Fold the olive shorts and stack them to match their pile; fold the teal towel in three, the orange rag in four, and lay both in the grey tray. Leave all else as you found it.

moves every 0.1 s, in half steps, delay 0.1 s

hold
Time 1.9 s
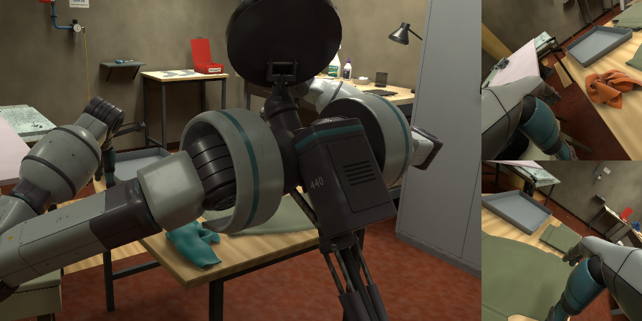C519 R533616667500600500444500583119t521486652i530630654m506630655e649606614 L405625565500600499556499417119t522514652i530370654m506370654e382623449

R500502500 L500502500
hold
Re504492496 Le503492494
Re505484493 Le505486489
Re507480491 Le506482485
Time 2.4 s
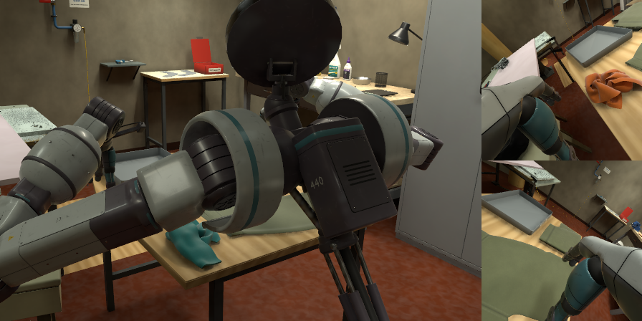C519 R533616667500600500444501583119t521486652i530630654m506630655e649605614 L405625565500600499556499417119t522514652i530370654m506370654e382623448

Re507480491 Le508482485
Re507476489 L500502500e508478483
R500504500e509474489 L500504500e510476483
Re509472489 Le510474481
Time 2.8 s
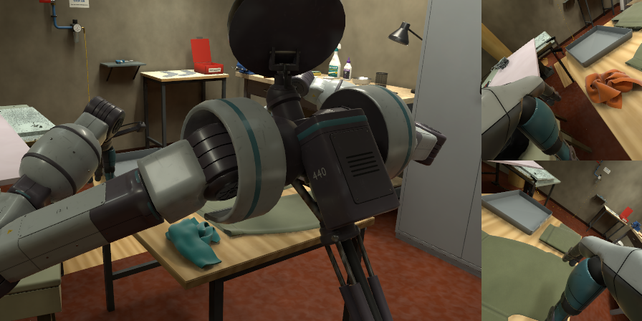C519 R533616667500600500444501583119t521486652i530630654m506630655e650601612 L405625565500600499556499417119t522514652i530370654m506370654e383619445

Re509470489 Le510474481
Re507470489 Le510474483
Re507472489 Le510472483
Re507470489 Le510472483
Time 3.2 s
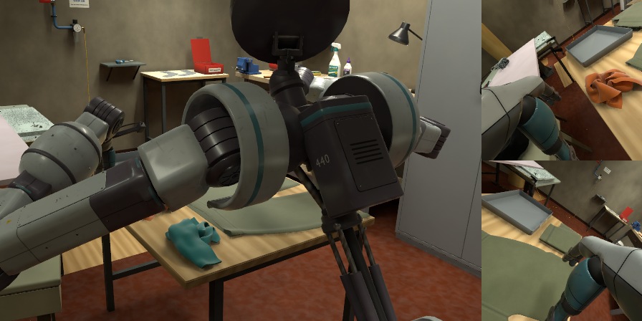C519 R533616667500600500444501583119t521486652i530630654m506630655e652595610 L405625565500600499556499417119t522514652i530370654m506370654e385613442

Re505470489 Le510472483
Re505470489 Le510470485
Re505468489 Le510470485
Re505468491 Le510468485
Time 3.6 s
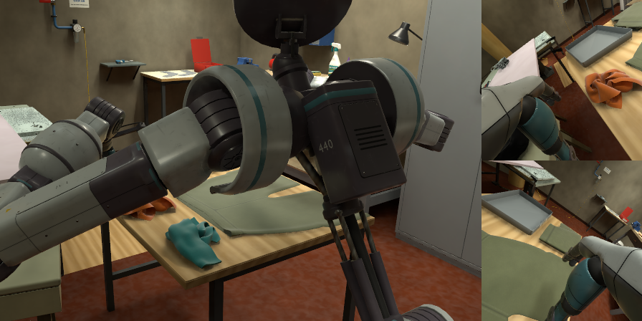C519 R533616667500600500444501583119t521486652i530630654m506630655e653589608 L405625565500600499556499417119t522514652i530370654m506370654e388607439

R500500500e503470492 Le510468485
R500498500e503470492 L500500498e511468487
Re503474492 L500498498e509474489
Re501480494 Le507480491
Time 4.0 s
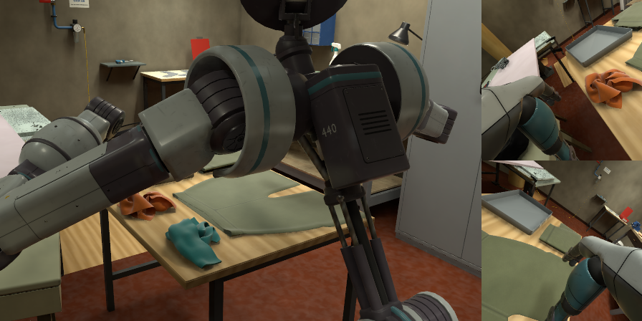C519 R533616667500600500444501583119t521486652i530630654m506630655e654582606 L405625565500600499556499417119t522514652i530370654m506370654e390600436

R500500500e502486496 Le506486495
Re500490498
R498496500
hold
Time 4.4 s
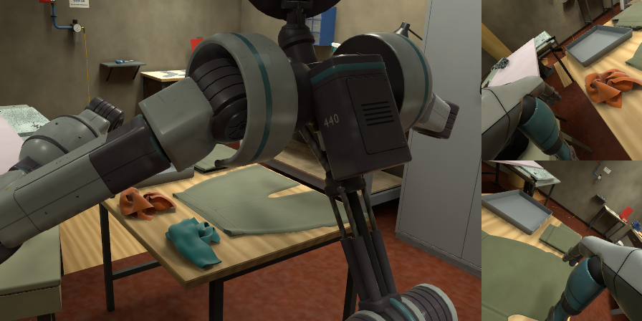C519 R533616667500600500444501583119t521486652i530630654m506630655e654579605 L405625565500600499556499417119t522514652i530370654m506370654e391597434

R500498500
hold
hold
R515498488t500501500i500499500m500499500 L518498502t500499500i500501500m500501500
R530500477t500504501i500496501m500496500 L536498502t500496501i500504501m500504500
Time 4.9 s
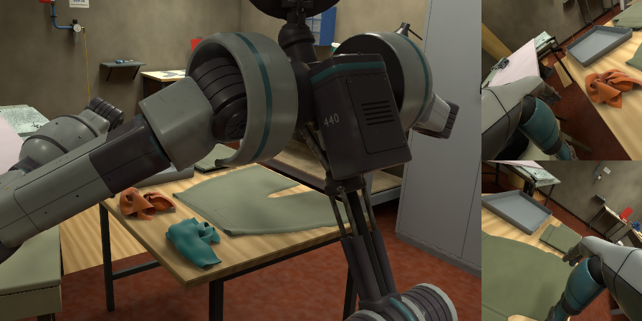C519 R533616667500600500444500583119t521486652i530630654m506630655e654579605 L405625565500600499556499417119t522514652i530370654m506370654e391597434

R541500469t500507501i500493501m500493500 L550498501t500493501i500507501m500508500
R545500467t500509501i500491501m500490500 L554500500t500491501i500509501m500510500
R547502467t500510500i500490500m500489500 L559500502t500490500i500510500m500510500
R546504465t500510500i500490500m500489500 L561502504t500490500i500510500m500510500
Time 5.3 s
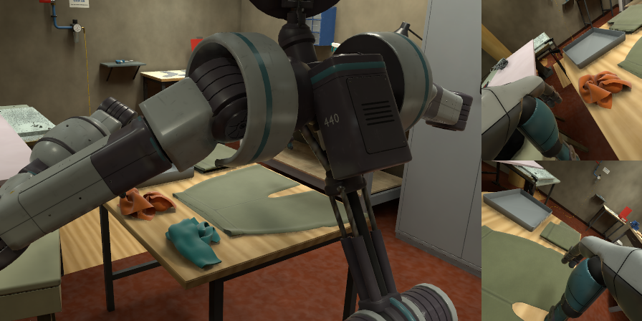C519 R540616662500600500444500583108t522494653i530621655m506623654e663570600 L414625565500600499556500417107t522506653i530379655m506378654e392601438

R550504462t500510500i500490500m500490500 L563502505t499490500i500509500m500511500e512522533
R552506460t500510500i500490500m500490500 L567502505t500490500i500510500m500511500e512522537
R554508460t500511500i500490500m500489500 L569502505t500489500i500510500m500511500
R556512458t500511500i500490500m500489500 L571506504t500489500i500510500m500511500
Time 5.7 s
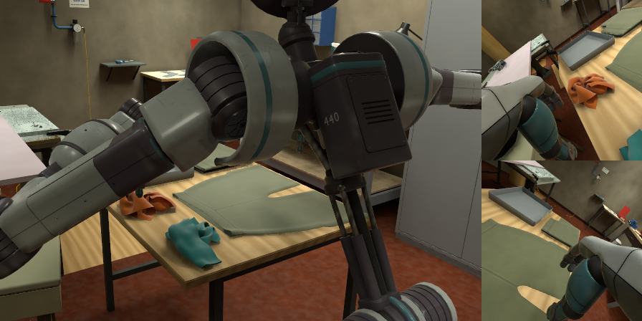C519 R551617654501600501444500583081t522507653i530608655m506609654e674551593 L428625566500600500556500417081t521493653i530392655m506392654e395605444

R556510458t500510500i500490500m500489500 L571504504t500489500i500510500m500511500
R558512456t500510500i500489500m500489500 L573504506t500490500i500511500m500511500
R558514456t500508500i500495500m500495500 L573506506t500492500i500505500m500505500
R556514458t500502500i500496500m500496500 L573506508t500498500i500504500m500503500
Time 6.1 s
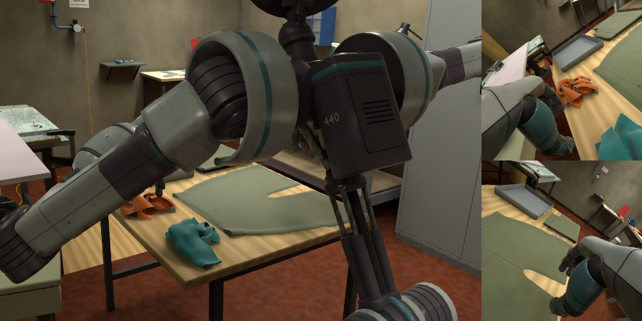C519 R562620644501600500444500583055t522520653i530595655m506595655e679525585 L443626567500600499556500417054t521480653i530405655m506406654e400613454

R556516458t500502500 L573508508t500498500e526532554
R556520460i500496500 L573508508i500504500m500502500e528530555
R552522460t500509499i500493499m500496499 L571508508500500500500t500492499i500507499m500504499e532530553
R550522460t500502500i500500499m500499500 L570510511t500499500i500500499m500501500e536532552
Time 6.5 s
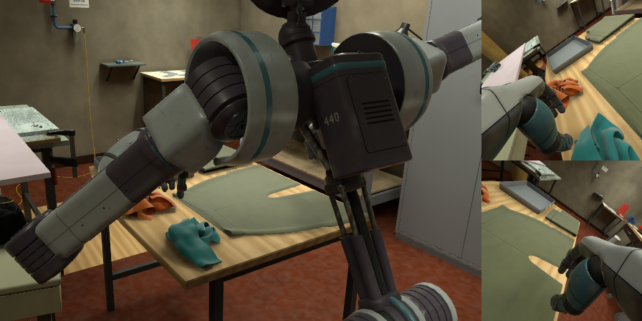C519 R574623635500600500444500583047t522524653i530590655m506591654e680508577 L458628568500600500556500417047t521476653i530409655m506409654e406621465

R548522461i500503500m500501500 L566510511i500498500m500499500e536530550
R546524463 L564510511e537528548
R545524465t500498500 L562514511e537526544
R541526465e520504464 L559520510e536524538
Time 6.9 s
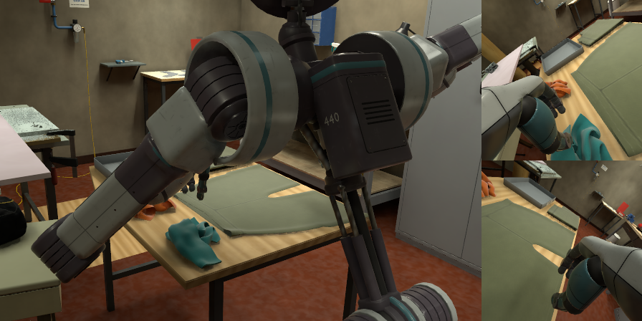C519 R585628627500600500444500583044t521526653i530590655m506591654e683502569 L472630570500600500557500417044t521474653i530410655m506409654e414627476

R539530470e530524459 L557528510
R535536472e532538460 L553534510
R533542474e530544465 L549540511
R529546475e527548469 L545544511
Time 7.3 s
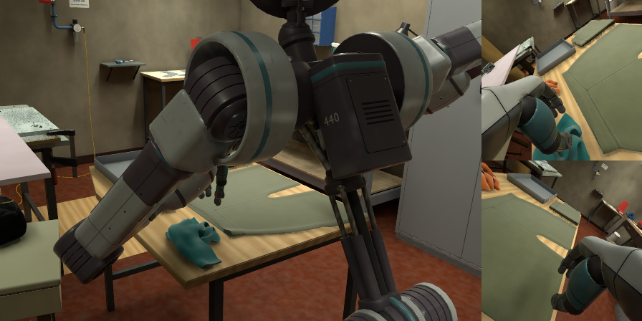C519 R593634620500600500444500583045t521525653i530591655m506591654e688506561 L484635572500600500557500418045t521475653i530410655m506409654e422632483

R526548477500500500500e523544473 L539548510
R524548479e518540480 L537548508
R522546482e520544476 L533544509
R520544484e521552470 L533540509502502500500
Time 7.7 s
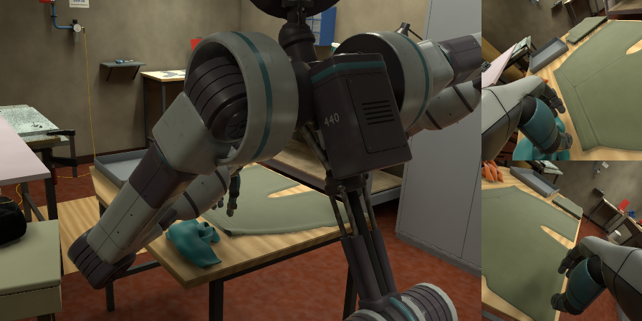C519 R599644615500600500444500583045t521525653i530591655m506591654e693516555 L493645574500600499557500418045t521475653i530410655m506409654e428636484

R519540486e519554468 L529540507
R515534488e517546470 L523532506
R507520491e510528481 L512520503
R502508496 L504508502
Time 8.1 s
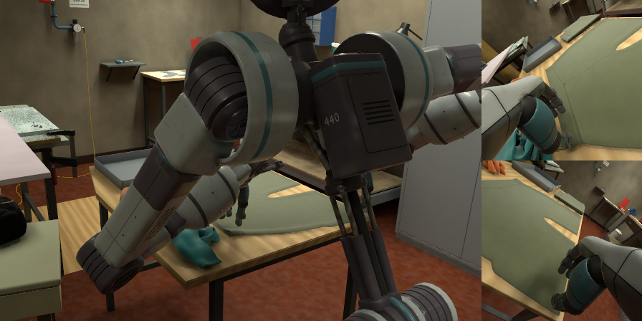C519 R603653612500600500444500583045t521525653i530591655m506591654e697526549 L499653576500600500556500417045t521475653i530410655m506409654e432639484

hold
hold
hold
Le481482514
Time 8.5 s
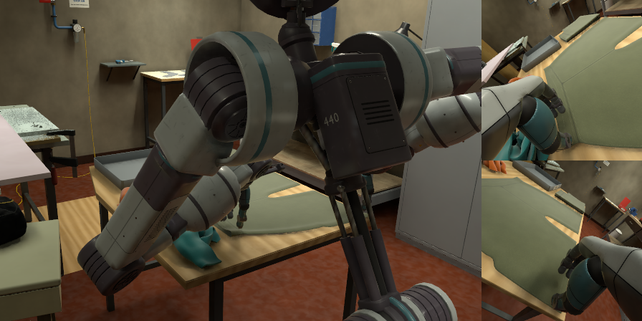C519 R603654612500600500444500583045t521525653i530591655m506591654e697528548 L500654576500600500556500417045t521475653i530410655m506409654e432640484

Le463464530
Le454454537
L500500500e456452537
Le458450539
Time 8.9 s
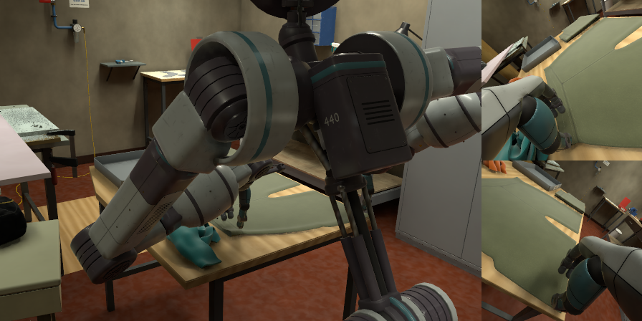C519 R603654612500600500444500583045t521525653i530591655m506591654e697528548 L500654576499600500556501417045t521475653i530410655m506409654e426634488

Le460450539
Le462450538
Le466448538
L500500500498500498500e468446538
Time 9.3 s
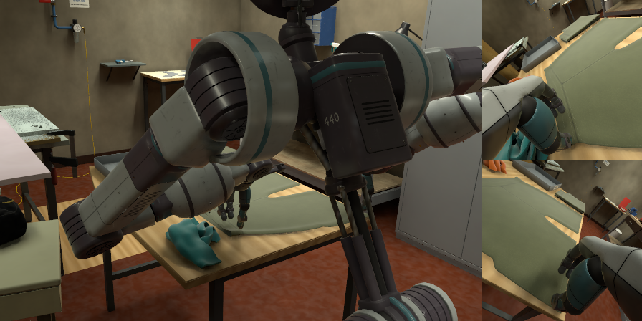C519 R603654612500600500444500583045t521525653i530591655m506591654e697528548 L500654576499600501556501417045t521475653i530410655m506409654e417623497

Le470444539
Le472442539
Le474442541
Le478442541
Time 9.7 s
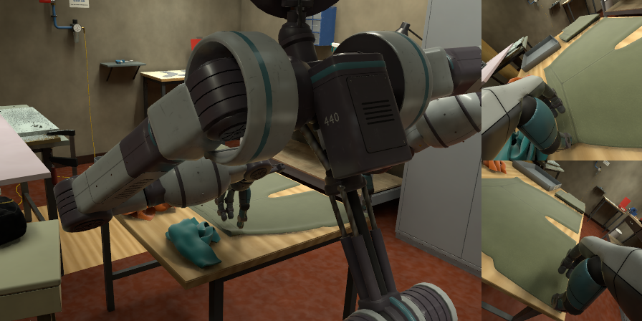C519 R603654612500600500444500583045t521525653i530591655m506591654e697528548 L500654576499600500556501417045t521475653i530410655m506409654e411612505

Le485458528
hold
hold
hold
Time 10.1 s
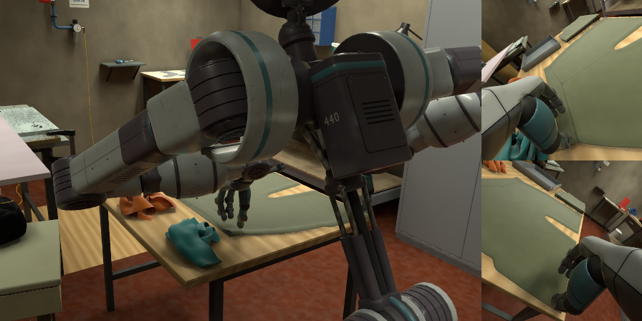C519 R603654612500600500444500583045t521525653i530591655m506591654e697528548 L500654576500600500556500417045t521475653i530410655m506409654e408603511

hold
R500506502 L498506500
R500512502e502518498 L498512500
R498516502e504526496 L498516500
R498518500e504524498 L500518502
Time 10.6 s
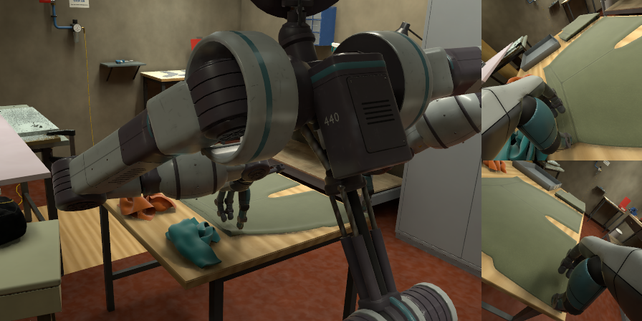C519 R603655612500600500444500583045t521525653i530591655m506591654e697529548 L500655576500600500556500417045t521475653i530410655m506409654e408604510

R498516500e502520500 L500518502
R500514500e504516496 L500514500
R500508500e502512496 L500508500
hold
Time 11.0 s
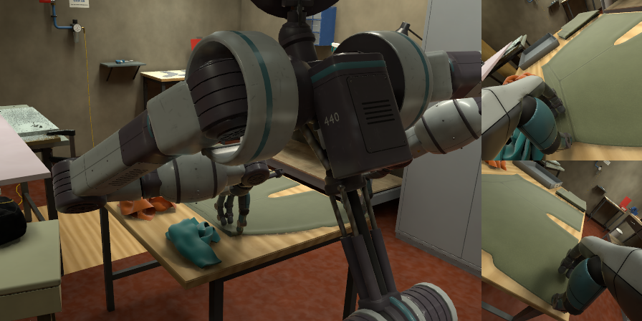C519 R602659612500600500444500583045t521525653i530591655m506591654e698534548 L500659577500600500556500417045t521475653i530410655m506409654e408605509

L500500500
hold
hold
R500504500 L500504500
R500508500 L500506500
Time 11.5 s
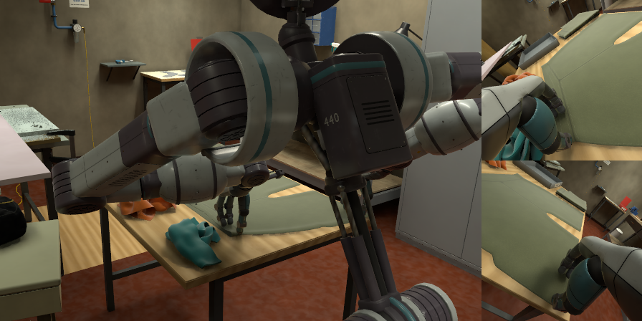C519 R602659612500600500444500583045t521525653i530591655m506591654e698534548 L500659577500600500556500417045t521475653i530410655m506409654e408605509

Re502508498 L500506500
hold
hold
hold
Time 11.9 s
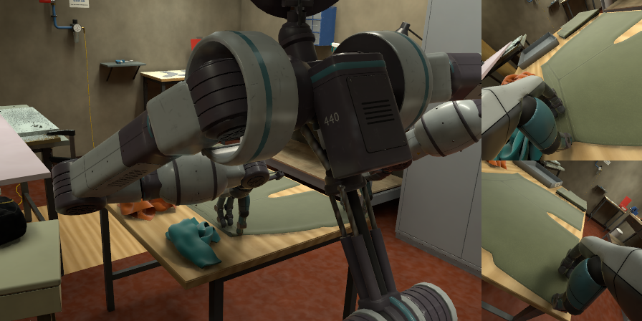C519 R602660612500600500444500583045t521525653i530591655m506591654e698536547 L500660577500600500556500417045t521475653i530410655m506409654e409605509

R500504500 L498502500
R500506502 L498506500
Re502508496
hold
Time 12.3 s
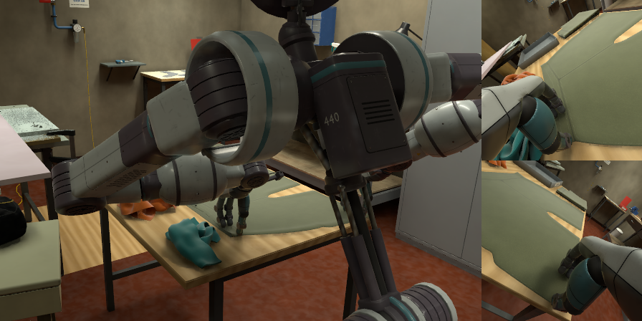C519 R603661612500600500444500583045t521525653i530591655m506591654e698536548 L499660577500600500556500417045t521475653i530410655m506409654e408605508

L500502500i500499500
hold
Lm500500501
R500504500 L500504500
R500506500
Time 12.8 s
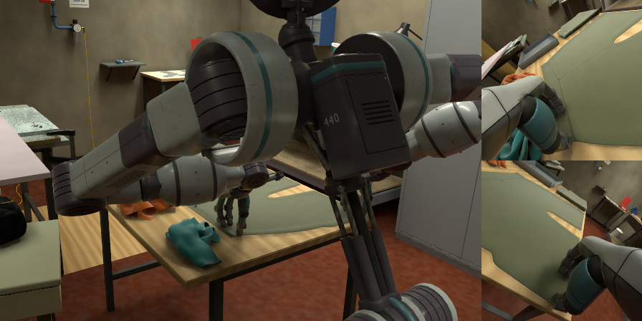C519 R603661612500600500444500583045t521525653i530591655m506591654e698537547 L499660577500600500556500417045t521475653i530410655m506409654e408606509

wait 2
Li501498500m499499500
hold
R500502500
R500504500e502508496 L500504500
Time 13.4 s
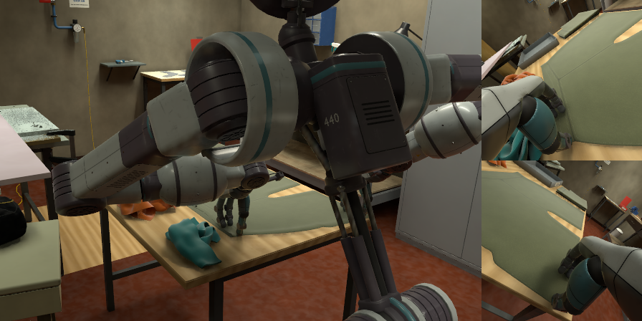C519 R603661612500600500444500583045t521525653i530591655m506591654e698537547 L499660577499600500556500417045t521475653i530409654m505409654e409606509

R500506500e502510496
Lt500499500m500499501
Li500499501
hold
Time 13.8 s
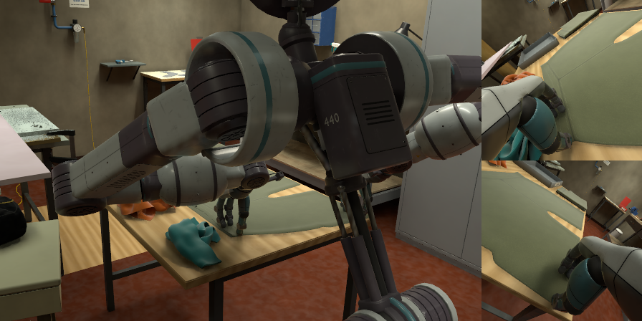C519 R603661612500600501444499583045t521525653i530591655m506591654e699539546 L500660577500600500556501417045t521474653i530409655m505409655e409606509

Li499499500
Rt500502500i500498500m500499500 Lt500498500i500502500m500502500
R498504502t500504500 L498504502t500496499i500504499
Rt501514498i500492499m500496500 L498504504t501488498i500509499m500504499
R498504504t502524494i500485496m500492498 L496504504t502479495i499515497m501507498
R498504504t503529491i500480495m500489497 Lt503471492i499520495m501510497
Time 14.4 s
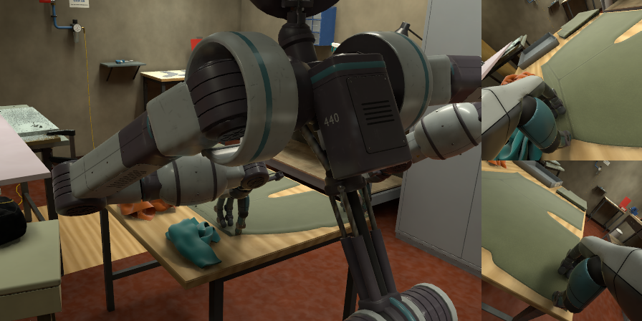C519 R602662613500600501444499583033t522534652i530587654m506588654e698539547 L499661577499600500556501417033t522467652i530415654m506413654e409606509

R496504504t502522493i500483496m500490498 L498502502t502477493i500517495m500510498
Ri500490498m500493499 L498502504t501485495i500512496m500508498
R496500502t500509498i500491498m500494500 L496500504i500510497m500506499
R496500504t500510497i500490497m500495499 L496500504t500489496m500505499e498492502
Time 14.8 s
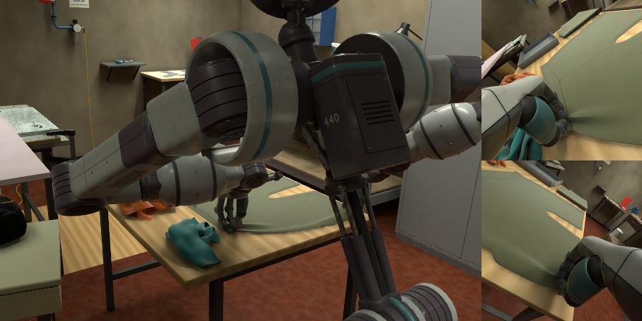C519 R602662613500600500444500583001t524554647i530572651m506577652e698539548 L499661578500600500556500417002t524448648i530427651m506423651e408606508

Rm500495499 Lt500489497i500511497m500505500
R498502504t500509497i499489497m500496500 L498500504t501488496i500512497m500505500
R498502504t500508498 L498502502t501486495i500514496m500505499
R496502504t501511496i499487496m500497499 L496500504t501485494i500515495m500506498
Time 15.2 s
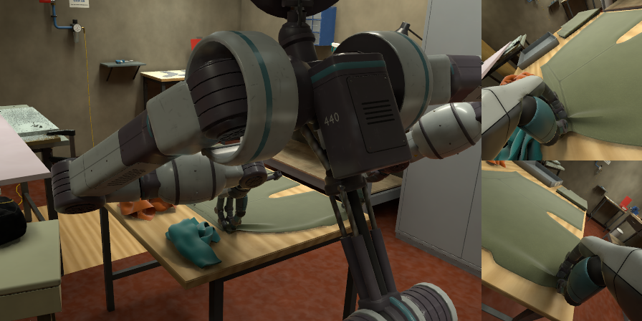C519 R601662614500600500444500583000t523554648i530572652m506571652e698539549 L498661579500600500556500417000t524448649i530428653m506427652e408605509

R496502504t501514495i500485495m500496499 L496502504t501483494i499516495
R499502506t501515494m500496499 L496502504i499516494m500506498
R499502506t502517493i500484494m500496499 L498502504t501481493i499517494
Rt502518493i499483494m500496499 L496502504t501480492i500518493m501505499
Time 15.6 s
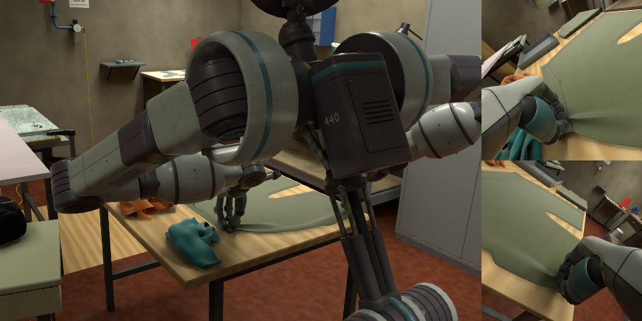C519 R601662615500600500444500583000t523554649i530571653m506568651e698539550 L498661579500600500556500417000t524448650i530429653m506430651e408604509

R498504504 L496502504m501505499
R499504506t502519492i500482493 L496502504t501479491i499519492m501506498
Ri500481493m501496499 Lm500506498
R500504502t502520492
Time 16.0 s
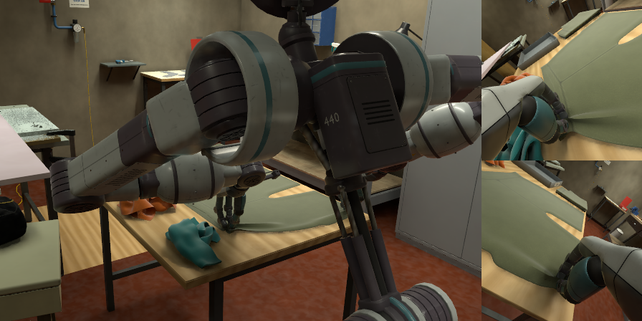C519 R600662616500600500444500583000t523554650i530571654m506568651e697539551 L497661580500600500556500417000t525448650i531429654m507431652e408604509

hold
Rt502521491i500481492m500495498 Lt501478491
R502504502t502521491i500480492
hold
Li499520492m500506497
Rt502522490
Rm500495498 Li499521492
Lt501478490m501506498
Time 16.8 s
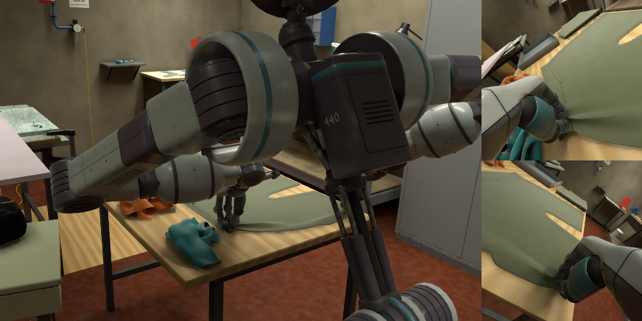C519 R600661616500600500444500583000t523554650i530571654m506567652e697539551 L497661580500600500556500417000t524448651i530429654m506432652e408604509

hold
Ri499479492m501495498 Lt501477490
hold
R502496502 L500500500i500521492
R502486502t503523490i501479491m500495498 L500494502m500506497
R500476502498500498500 L498488502498500500500i499521491
R498468502 L498482502498500498500t501476489m500506497
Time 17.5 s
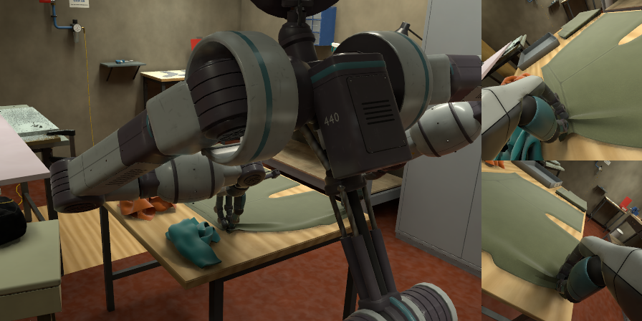C519 R600660616500600500444500583000t522554651i528570655m506566652e697538550 L497660580500600500556500417000t524448651i532430655m506433652e408604509

R496458504498500498500m501494497e503480488 L498478502498500498500e495486507
R495450507t502524489 L496474504498500498500e495484511
R493446511498500498500 L497470506498500498500e495484511
R490444515496500498500 L495468509498500498500e495484509
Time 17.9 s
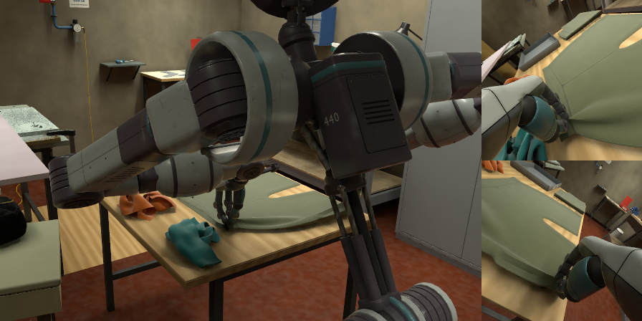C519 R599651617501600499444502583000t523554651i530570655m506565652e698534548 L497656581501600498556498417000t524448651i531430655m506435652e407601510

R486442522496500498500 L491468511496500498500
R484442524498500498500 L490470515
R481442528498500498500 L488470517498500498500
R477440533498500496500 L488468517498500498500
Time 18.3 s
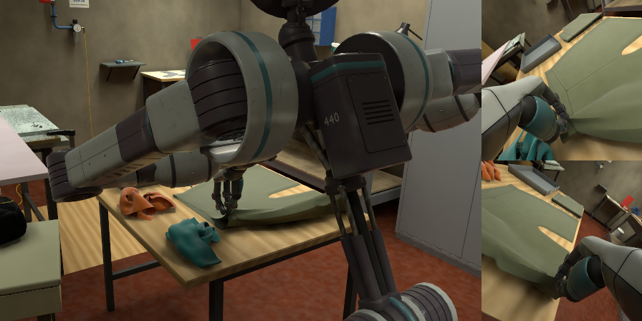C519 R597639621502600496444504583000t523554651i530571655m507565652e697528549 L495649583502600496556496417000t524448651i531430655m506435652e405598512

R474442537496500496500e493504525 L486468520496500498500
R470444541 L484470524496500496500
R469448548498500498500 L483470526e491474507
R467450550498500498500 L481472528498500498500e491474509
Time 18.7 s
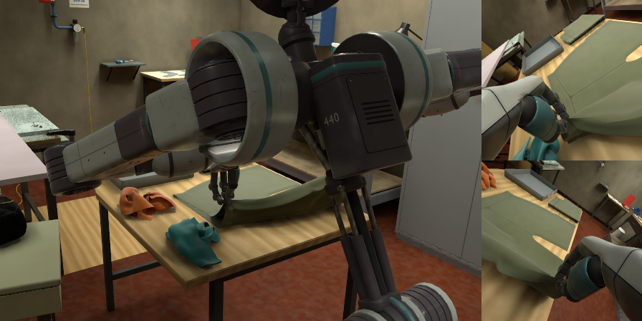C519 R592627628504600494444507582000t523554651i530571655m507565652e696528554 L493642587504600494556493417000t524448651i531430655m506435652e404595513

R463454552498500498500 L479474528498500498500e493478507
R462456556498500496500 L479478530496500498500e492482505
R460460559498500496500 L477478533e492482505
R458466561498500498500 L478482535498500496500e494482505
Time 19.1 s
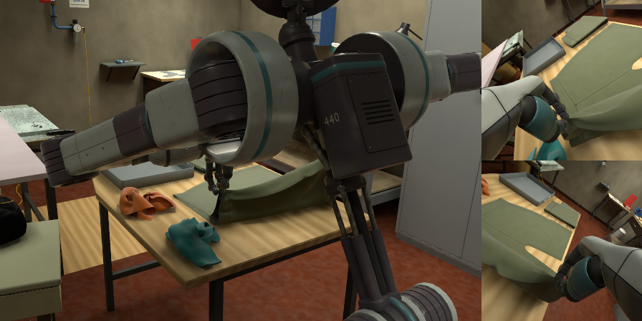C519 R584617639505600492444510582000t523554651i530571655m507565652e692532564 L488637593505600492556490417000t524448651i531430655m506435652e402590515

R456470563498500498500 L476482535498498496500
R457472565498500498500 L474484535498498498500
R455478565498500496500 L474488535498500498500
R453484567498500498500 L474490537498500498500
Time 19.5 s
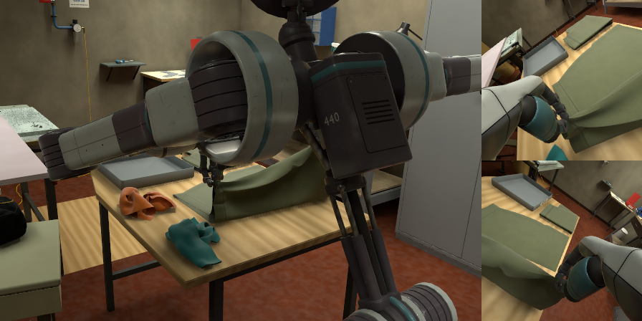C519 R575610652507599490444513582000t523554651i530571655m507565652e685537578 L484633600507599489556487418000t524448651i531430655m506435652e402586516

R453488569498500498500 L474492537498500498500
R455492567498500498500 L474494537498500498500e497484508
R456496563498500498500 L476496535498500498500
R460500559500500496500 L479500530498500498500
